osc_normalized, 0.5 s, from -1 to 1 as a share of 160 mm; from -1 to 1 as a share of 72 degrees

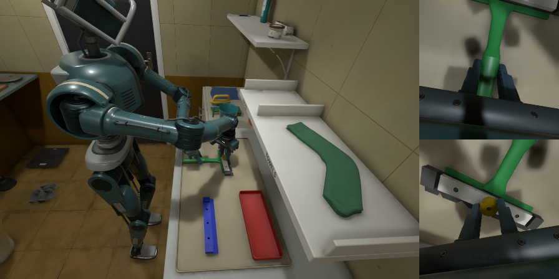R 525 -46 37, 0 0 -100, -67 74 0, 26. L 404 -54 23, 41 2 -91, 4 -100 -1, 26. Base. Camera 368 -728 704, 9 77 -63, 100 -7 5

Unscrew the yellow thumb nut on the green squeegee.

[-0.005, -0.002, 0.000, 0.000, 0.003, -0.042, 0.25, 0.000, 0.000, 0.000, 0.000, 0.000, 0.000, 1.00, 0.000, 0.000, 0.000]
